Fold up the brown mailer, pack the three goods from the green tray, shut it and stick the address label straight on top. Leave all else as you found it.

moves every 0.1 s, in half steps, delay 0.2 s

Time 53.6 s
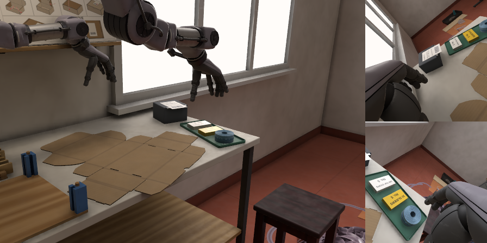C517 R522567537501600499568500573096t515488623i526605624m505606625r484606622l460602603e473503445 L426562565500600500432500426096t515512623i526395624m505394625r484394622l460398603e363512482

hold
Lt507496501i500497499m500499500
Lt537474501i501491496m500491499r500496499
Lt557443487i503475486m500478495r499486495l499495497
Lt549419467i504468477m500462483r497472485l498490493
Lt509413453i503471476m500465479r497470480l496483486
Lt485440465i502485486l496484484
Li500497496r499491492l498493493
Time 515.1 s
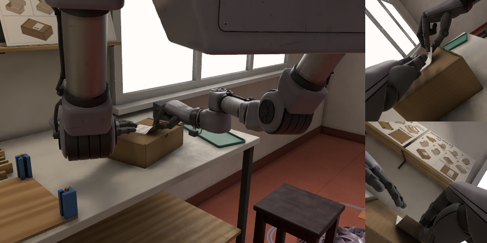C517 R483589522436566540443425532000t515540623i521550625m505551624r488543556l472541551e558549427 L452603500519592534455539420030t556396574i530357597m505347602r480355598l456378585e461551394

L524514532
L528516539
L525518534
L516522522
L506524510
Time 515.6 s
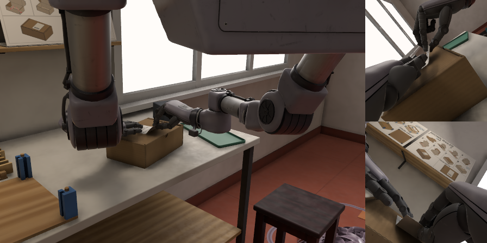C517 R483589522436566540443425532000t515540623i521550625m505551624r488543556l472541551e558549427 L457607507519592534455539420030t556396574i530357597m505347602r480355598l456378585e463547402

L500526502
L500526500i500500501
L500522498i500501502r500501501
Lm500503504
Lm500504504r500503503
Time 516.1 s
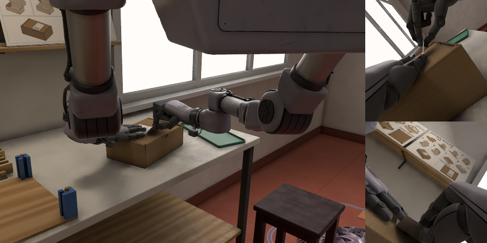C517 R483589522436566540443425532000t515540623i521550625m505551624r488543556l472541551e558548427 L458611509520591536455541421032t556396574i531354593m505344599r480353595l456377584e462545405

Li500503504r500504504
Li499504505m500504505l500502502
hold
Rt502511496i499490495m500497498 Lm500504505
Rt501504499i500496499m500499500 Li499504505m500505506r500503504
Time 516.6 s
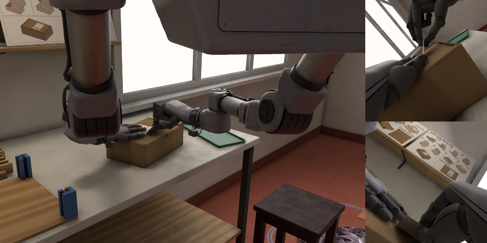C517 R483589522436566540443425532000t515540623i521550625m505551624r488543556l472541551e558548427 L458611510520591537454542421032t556396574i531354594m505345600r480354595l456378585e461545405

Rt500499500i500501500m500501500 Li499505506l500501502
Lm500506506r500504505
Rt500499500i500503501m500501500 Lm500505506r501505506
Ri500503500m500502500 Li499505506m500506506
Rt500498500i501505500m500503500 Lm500506507l500501501
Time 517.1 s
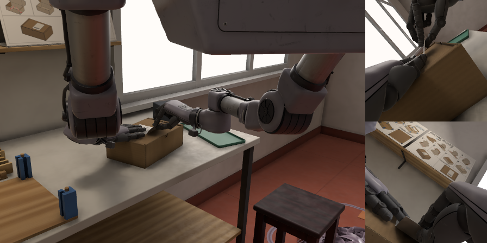C517 R483589522436566540443425532000t515537624i521550625m505552624r488543556l472541551e558548427 L458610510520591537455542422031t556396574i530355595m505345600r480354596l456378585e461545405

Rt500493500i501509500m500508501r500499503l500499502
Rt500488500i501514500m500511501r500499505l500499504
Rt500485500i501513500m500511501r500499505l500499504 Lm500506507r501505506
Rt500487499r500499505l500499505 Ll500501500
Rr500499504l500499504 Lm500506506
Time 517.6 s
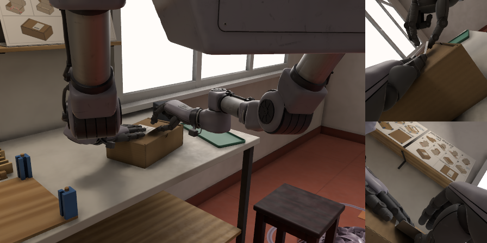C517 R483589522436566540443425532027t515523624i522566625m505565625r488542561l472540555e558549427 L458610510520590538455543422031t556396574i530356596m505346601r480355597l456378586e461545405

R505500497r500498504l500499503 Lm500507507
R512502490t500498500m500501500l500499502 Li499505504l500502502
R521504486t500499500
R528506484t500500501l500499501 Li499507505
R528506484t499501501 Li499507506
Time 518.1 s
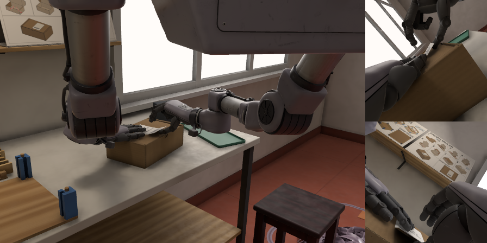C517 R484589521435565540443424532033t515520624i522568625m505567625r489540566l473538559e559549426 L458610510520590538454543422030t556396574i530357596m505346602r480355597l456379586e461545405

R524504483t499502501 Li499506505r501505505
R529500482 Li499506506
R529498482t500502500 Lr500504503
R531494482t500503500 L500516490i499505506r501504504
R537480488t500504500 L503506495i499506507
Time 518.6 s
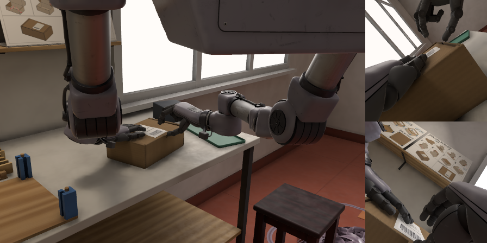C517 R492589517436566540442425532030t515522624i522568625m505567625r489540566l473537559e564553419 L459610510520590538455543422029t556396574i530358596m505347602r480355597l456379586e461545405

R547464492 L510492500r501505505
R550456495 L513480507l500499499
R551454499t500499500i500502500m500502500 L519478508i499504505r500502502
R554452506t500495500i501506500m500506500 L531484499i500500501m500500499r500498499l500498498
R559446513t500491500i501509500m500509500 L545496483i501495496m500496495r500497497
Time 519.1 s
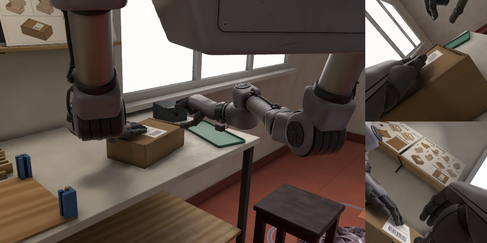C517 R504580515436566540442425532027t515526624i522568625m505568625r489540566l473537559e572556414 L461606511520592535455540420023t556396574i529364603m505352608r480360602l456379586e465545405

R562444516t500489500i501510500m500510500 L551506472i501494493m500495495r500496496
R558450515t500489500i501510500m500511500 L548508476i501495495
R534468512t500489500i501510500m500511500 L529516488m500498498
Rt500490500i501509500m500509500 L507526495i500499499
Rm500506500 L496528499
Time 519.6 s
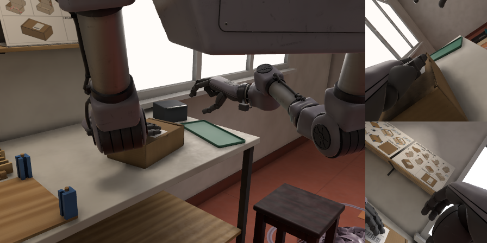C517 R519567519436566540442425532057t515511625i524583625m505584625r489540566l473537559e585555416 L473608506519592534455539420029t556396574i530357597m505347602r480355597l456378585e474549399

Ri500503500 L498528500
L500522498l500501501
L499520496m500501502r500502503l500501501
Li500502502r500503503l500501502
R500500498 Li500502503m500503504
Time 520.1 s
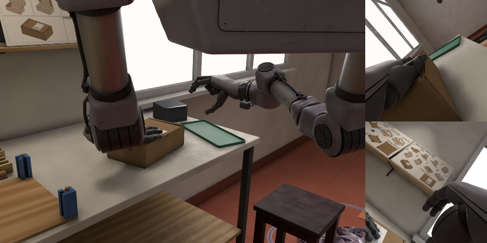C517 R518566519436566540443425532070t515504625i524589625m505589625r489540566l473537559e585555416 L472611507520591536455542421031t555396574i530355595m505345599r480353595l456377584e473549400

Lr500504504
Li500503503
L499514494i500502502
L497498487m500503504
L492478482i500503503m500504504r500503504
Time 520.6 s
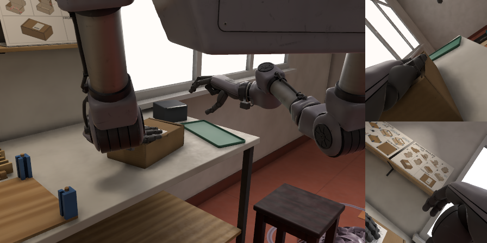C517 R518566519436566540443425532070t515504625i524589625m505589625r489540566l473537559e585555416 L472611507520591537455542421031t555396574i530356596m505345600r480354596l456377585e473549399

L490464481m500503503r500503504
L487454483i500500499r500500501
L474454468m500498498r500499499l500500499
L459454446r500499498
L451456434i500499500r500498497
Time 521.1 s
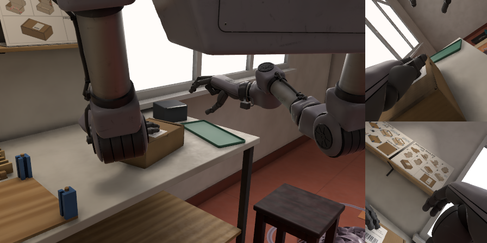C517 R519566519436566540442425532070t515504625i524589625m505589625r489540566l473537559e585555416 L467600499519592534455539420029t555396574i530358597m505348603r480357600l456379586e474552392

L449456436r500497497
L450456440
L450454438r500497497
L452458436r500498497
L454458441
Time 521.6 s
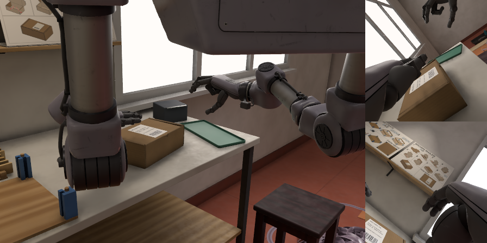C517 R518566519436566540443425532070t515504625i524589625m505589625r489540566l473537559e585555416 L455589483519592534455539420029t555396574i530357597m505347602r480355597l456378585e465557375

L471474463
Lr500499498
Lr500499498
Lr500498497
Lr500497497
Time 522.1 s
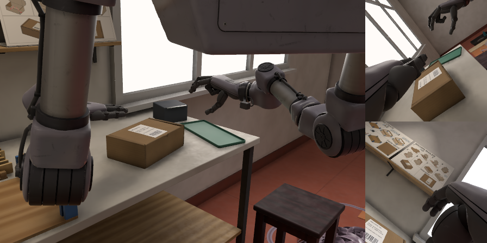C517 R519566519436566540442425532070t515504625i524589625m505589625r489540566l473537559e585555416 L449583475519592534455539420029t555396574i530357597m505347602r480357600l456378585e457557366

hold
Lr500497497
Lr500498497
hold
hold
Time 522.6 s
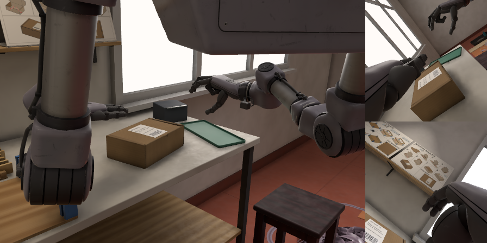C517 R518566519436566540443425532070t515504625i524589625m505589625r489540566l473537559e585555416 L449583475519592534455539420029t555396574i530357597m505347602r480355598l456378585e457557366

Lr500499498
Lr500499498
Lr500498497
Lr500498497
hold
hold
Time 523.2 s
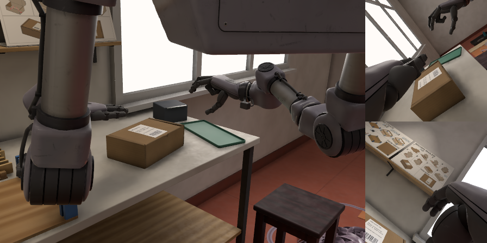C517 R518566519436566540443425532070t515504625i524589625m505589625r489540566l473537559e585555416 L449583475519592534455539420029t555396574i530357597m505347602r480358601l456378585e457557366

hold
hold
hold
hold
hold
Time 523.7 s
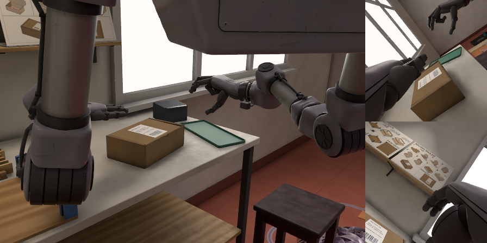C517 R518566519436566540443425532070t515504625i524589625m505589625r489540566l473537559e585555416 L449583475519592534455539420029t555396574i530357597m505347602r480358601l456378585e457557366

done
